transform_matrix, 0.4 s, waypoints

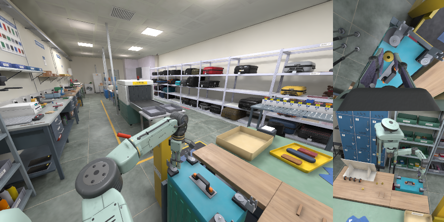R 665 312 95, -1 -1 -100, 98 21 -1, 25. Base. Head 37 17. Camera 231 57 535, 76 58 -29, 61 -80 0
matrix: -0.212 0.977 -0.005 0.665 0.977 0.212 -0.010 0.312 -0.009 -0.007 -1.000 0.095; gripper: 0.025
base: 0.000 0.000 0.000
head: 0.650 0.293

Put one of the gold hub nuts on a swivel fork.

matrix: -0.293 0.956 -0.002 0.679 0.956 0.293 0.000 0.343 0.000 -0.002 -1.000 0.088; gripper: 0.015
